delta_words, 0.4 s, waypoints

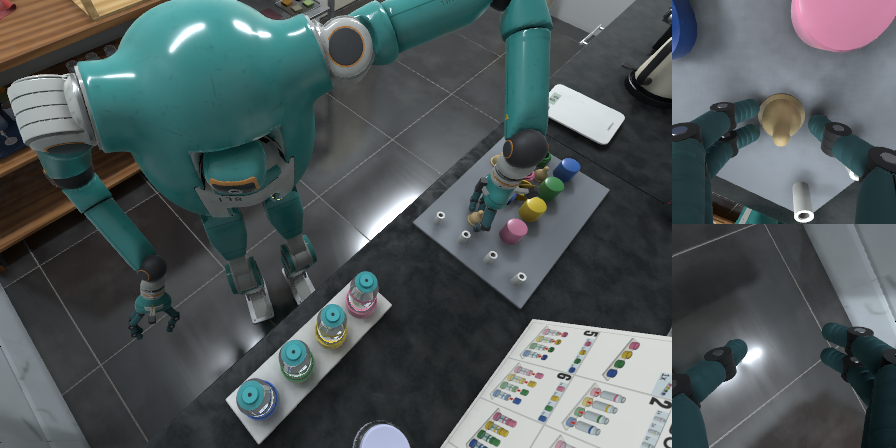R -505 1071 264, -20 86 -47, -91 -34 -25, 61, tips 0 -39 145, 12 39 146, -12 39 146. L 363 710 449, 0 100 -1, -20 -1 -98, 40, tips 0 29 145, 12 -28 147, -12 -28 146. Base. Camera 1536, 3 86 51, 100 -3 0

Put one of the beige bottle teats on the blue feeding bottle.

R right 0 close 1t500500500i500500500m500500500 L right 0 close 12t500494500i500507500m500507501 B500500500
